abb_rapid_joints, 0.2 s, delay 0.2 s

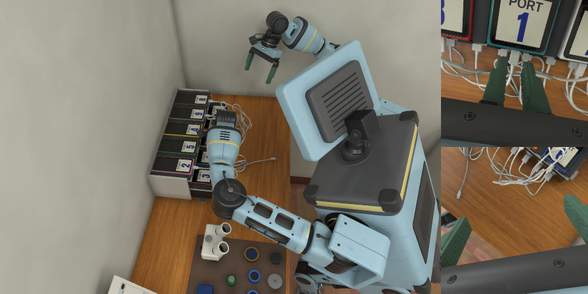R joints 133 51 -66 80 107 -102 -33, 569 -302 304, 15 40 -90, 94 -34 0, 110. L joints 130 8 -93 74 90 -90 85, 586 8 118, 14 4 -99, 32 -95 1, 18. Torso joints 337. Base. Camera 181 655 1125, 33 -53 -78, -88 -47 -5
T_ROB_R: MoveAbsJ [132.6,50.8,-66.1,79.9,107.4,-102.1,-32.8], vmax, fine, tool0;
T_ROB_R: g_MoveTo 109.7;
T_ROB_L: MoveAbsJ [130.0,8.0,-92.5,74.4,89.9,-89.8,85.0], vmax, fine, tool0;
T_ROB_L: g_MoveTo 17.8;
Set_torso [337.4];
Set_base [0.0,0.0,0.0];

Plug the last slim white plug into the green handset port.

T_ROB_R: MoveAbsJ [132.6,50.8,-66.0,79.9,107.4,-102.1,-32.8], vmax, fine, tool0;
T_ROB_L: MoveAbsJ [132.1,8.1,-90.7,82.1,90.5,-88.0,67.6], vmax, fine, tool0;
Set_base [-0.1,0.0,0.0];
